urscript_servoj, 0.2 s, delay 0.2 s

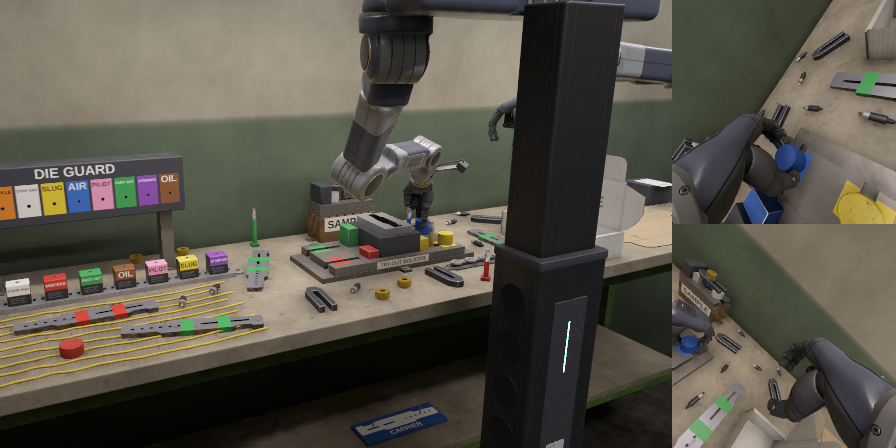R joints 102 84 -95 110 86 -42 -4, 430 -392 288, 14 4 -99, 97 19 15, 52, tips 15 13 124, 24 80 125, 7 80 125, -10 40 66, -21 39 59. L joints -16 38 -53 63 8 -57 37, 480 -163 71, 0 0 -100, -86 51 0, 43, tips 16 -18 124, 24 -76 125, 6 -76 125, -10 -42 56, -22 -42 51. Torso joints 746. Base. Camera -849 816 518, 85 -45 -27, -47 -88 1
servoj([1.7819, 1.4628, -1.6530, 1.9231, 1.4999, -0.7373, -0.0762]) # right
rq_move(117) # right
set_thumb([0.015, 0.013, 0.124]) # right
set_index([0.024, 0.080, 0.125]) # right
set_middle([0.007, 0.080, 0.125]) # right
set_ring([-0.010, 0.040, 0.066]) # right
set_little([-0.021, 0.039, 0.059]) # right
servoj([-0.2765, 0.6600, -0.9281, 1.0930, 0.1393, -0.9898, 0.6492]) # left
rq_move(142) # left
set_thumb([0.016, -0.018, 0.124]) # left
set_index([0.024, -0.076, 0.125]) # left
set_middle([0.006, -0.076, 0.125]) # left
set_ring([-0.010, -0.042, 0.056]) # left
set_little([-0.022, -0.042, 0.051]) # left
set_torso([0.746])
set_base([0.000, 0.000, 0.0000])

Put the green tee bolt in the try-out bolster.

servoj([1.5388, 1.3644, -1.7755, 1.8584, 1.1260, -0.6988, 0.2695]) # right
rq_move(116) # right
set_index([0.024, 0.081, 0.125]) # right
set_little([-0.022, 0.039, 0.059]) # right
servoj([-0.2287, 0.6845, -0.9064, 1.2708, 0.1656, -1.1734, 0.6179]) # left
rq_move(120) # left
set_thumb([0.015, -0.014, 0.124]) # left
set_index([0.024, -0.079, 0.125]) # left
set_middle([0.006, -0.080, 0.125]) # left
set_ring([-0.010, -0.041, 0.063]) # left
set_little([-0.021, -0.039, 0.056]) # left
